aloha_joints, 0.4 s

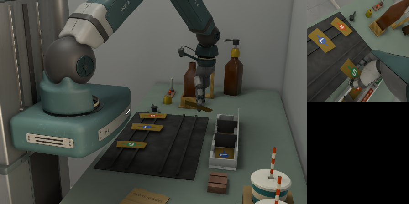R joints -65 45 88 48 -35, 282 457 101, 9 -61 -79, -14 77 -62, 25, tips 15 18 125, 15 74 125, 7 44 69. Torso joints 647. Base. Camera 474 -734 526, -27 91 -33, 96 29 0
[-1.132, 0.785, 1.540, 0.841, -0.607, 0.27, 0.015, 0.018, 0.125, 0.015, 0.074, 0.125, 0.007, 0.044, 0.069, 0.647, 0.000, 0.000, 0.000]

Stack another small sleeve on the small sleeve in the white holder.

[-1.130, 0.758, 1.560, 0.677, -1.437, 0.11, 0.016, 0.022, 0.124, 0.016, 0.070, 0.125, 0.006, 0.044, 0.070, 0.647, 0.000, 0.000, 0.000]
